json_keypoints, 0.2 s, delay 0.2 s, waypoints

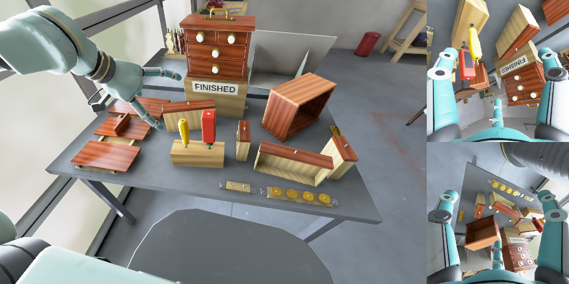R 374 -354 1115, 9 28 -96, -1 96 28, 142, tips 0 -82 147, 71 41 147, -71 41 147. L 472 269 1051, 59 -27 -76, 30 95 -10, 142, tips 0 82 147, 71 -41 147, -71 -41 147. Base. Head 13 47. Camera 101 19 1322, 66 16 -73, 23 -97 0
{"right": {"points": [362.8, -387.1, 1229.7, 375.1, -431.8, 1092.5, 372.9, -276.1, 1137.3], "thumb": [0.0, -81.8, 146.7], "index": [70.7, 40.8, 146.7], "middle": [-70.7, 40.8, 146.7]}, "left": {"points": [401.5, 301.1, 1142.9, 496.4, 345.5, 1043.0, 447.2, 192.0, 1059.5], "thumb": [0.0, 82.0, 146.6], "index": [71.1, -41.0, 146.5], "middle": [-71.1, -41.0, 146.5]}, "base": [0.0, 0.0, 0.000], "head": [0.233, 0.820]}

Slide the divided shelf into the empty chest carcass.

{"right": {"points": [353.6, -406.5, 1222.3, 380.4, -418.9, 1080.6, 373.0, -277.5, 1159.5]}, "left": {"points": [401.6, 301.4, 1141.6, 497.2, 345.5, 1042.3, 447.4, 192.1, 1058.4]}}
